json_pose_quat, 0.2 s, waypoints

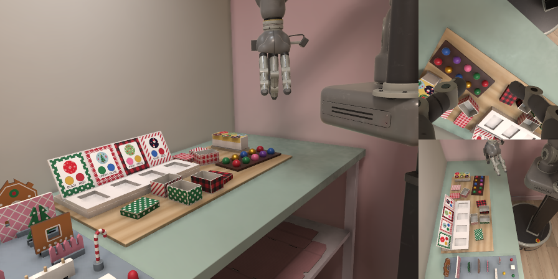R 430 132 263, 0 0 -100, -90 43 0, 62, tips 0 -44 176, 30 124 158, 0 41 178, -30 124 158. Base. Camera -497 637 371, 93 -29 -24, -31 -95 -5
{"arm": {"position": [0.430, 0.132, 0.263], "rotation": [0.001, -0.533, 0.846, -0.001], "gripper": 0.062, "thumb": [0.000, -0.044, 0.176], "index": [0.030, 0.124, 0.158], "middle": [0.000, 0.041, 0.178], "ring": [-0.030, 0.124, 0.158]}, "base": [0.000, 0.000, 0.000]}

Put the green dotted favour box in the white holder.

{"arm": {"position": [0.421, 0.156, 0.262], "rotation": [0.001, -0.555, 0.832, -0.001], "index": [0.030, 0.125, 0.157], "ring": [-0.030, 0.125, 0.157]}}
